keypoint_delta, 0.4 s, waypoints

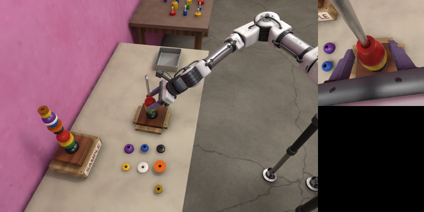R -89 748 624, -77 64 4, 5 0 100, 66. Base. Camera 1612, -5 78 62, 100 7 0

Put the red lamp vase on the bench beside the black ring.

R500500500501501527499500474 B500500500
